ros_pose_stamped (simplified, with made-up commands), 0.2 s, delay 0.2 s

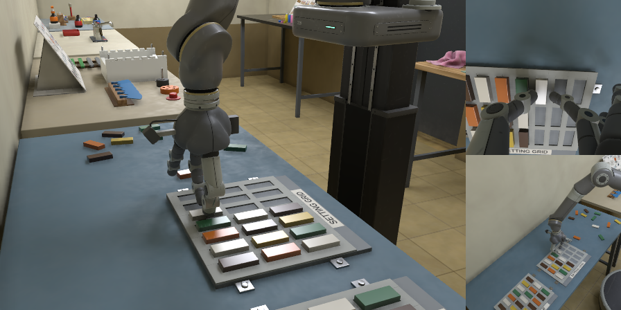R 597 291 42, 0 0 -100, -13 -99 0, 22, tips 0 -23 176, 30 124 157, 0 21 178, -30 120 161. Base. Camera 900 965 419, -44 -82 -37, -88 47 0
pose: {position: {x: 0.5972, y: 0.2912, z: 0.0420}, orientation: {x: -0.998, y: 0.065, z: 0.002, w: 0.001}}
gripper: {position: 0.0216}
thumb: {thumb_x: 0.0000, thumb_y: -0.0235, thumb_z: 0.1757}
index: {index_x: 0.0303, index_y: 0.1243, index_z: 0.1572}
middle: {middle_x: 0.0000, middle_y: 0.0214, middle_z: 0.1778}
ring: {ring_x: -0.0303, ring_y: 0.1202, ring_z: 0.1609}
base: {forward: 0.0000, left: 0.0000, turn_left: 0.000}

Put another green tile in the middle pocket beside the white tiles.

pose: {position: {x: 0.5928, y: 0.2650, z: 0.0726}, orientation: {x: -0.991, y: 0.131, z: 0.002, w: 0.001}}
gripper: {position: 0.0219}
thumb: {thumb_x: 0.0000, thumb_y: -0.0232, thumb_z: 0.1758}
index: {index_x: 0.0303, index_y: 0.1246, index_z: 0.1569}
middle: {middle_x: 0.0000, middle_y: 0.0208, middle_z: 0.1779}
ring: {ring_x: -0.0303, ring_y: 0.1224, ring_z: 0.1586}
base: {forward: 0.0001, left: 0.0000, turn_left: 0.000}
